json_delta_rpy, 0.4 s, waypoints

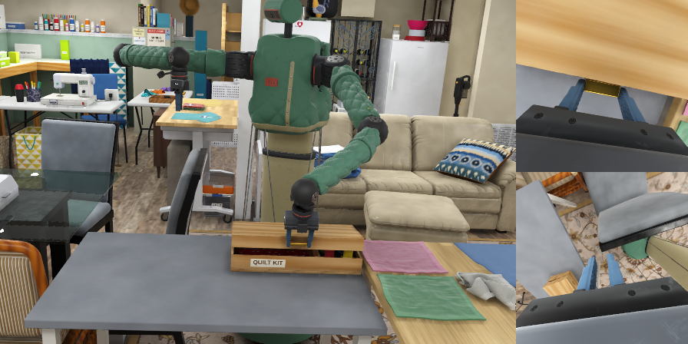R 556 -338 473, 0 0 -100, -98 -21 0, 20. L 946 290 121, -25 -8 -97, -31 95 0, 60. Base. Camera 2553 593 836, -92 -26 -28, -29 96 5

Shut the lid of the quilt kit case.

{"right": {"position": {"x": 0.2, "y": -0.3, "z": -0.1}, "rotation": {"roll": -0.1, "pitch": 0.0, "yaw": 0.0}}, "left": {"position": {"x": 1.1, "y": -1.8, "z": -10.3}, "rotation": {"roll": 0.0, "pitch": 0.6, "yaw": -0.5}, "grip": 0.49}, "base": {"forward": -0.3, "left": 0.0, "turn_left": 0.0}}
